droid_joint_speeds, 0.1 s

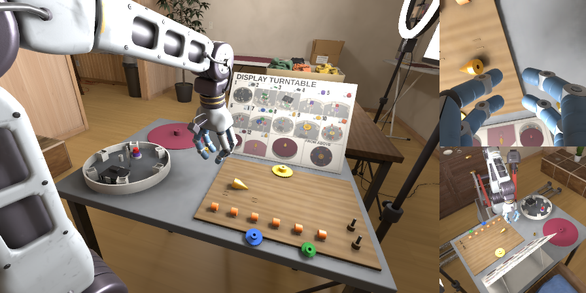R joints 3 -8 113 1 67 -95, 688 -17 859, 15 1 -99, -3 100 0, 22, tips 18 -19 146, 18 19 146, -18 19 146, -18 -19 146. Torso joints 62. Base. Camera 246 -306 1168, 75 47 -48, 55 -83 5

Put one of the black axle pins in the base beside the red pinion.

[0.68, 0.22, -0.22, 0.12, 0.04, -0.94, 0.83, 0.000, 0.000, 0.000, 0.000, 0.000, 0.000, 0.000, 0.000, 0.000, 0.000, 0.000, 0.000, 0.000, 0.000, 0.000, 0.00]
